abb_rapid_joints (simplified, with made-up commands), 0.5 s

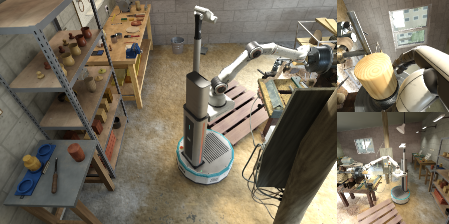R joints 24 32 78 -84 -43 46, 879 -200 339, 71 -25 -66, 56 76 32, 118, tips 22 -3 176, 34 136 178, 9 136 178, -14 57 94, -30 56 85. Torso joints 574. Base. Camera -950 -909 1387, 34 60 -72, 84 -54 -5
MoveAbsJ [23.6,32.4,77.9,-84.4,-42.9,46.1], v10, fine, tool0;
g_MoveTo 118.2;
Set_thumb [21.6,-3.3,176.4];
Set_index [34.0,136.1,178.2];
Set_middle [8.8,136.2,178.4];
Set_ring [-13.8,57.4,93.7];
Set_little [-29.9,55.7,84.7];
Set_torso [573.6];
Set_base [0.0,0.0,0.0];

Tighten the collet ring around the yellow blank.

MoveAbsJ [21.8,45.1,54.1,-111.1,-49.2,76.1], v300, fine, tool0;
g_MoveTo 118.5;
Set_thumb [21.6,-3.7,176.5];
Set_index [34.0,136.3,178.2];
Set_middle [8.7,136.4,178.4];
Set_ring [-13.8,57.5,93.3];
Set_little [-30.2,55.5,83.9];
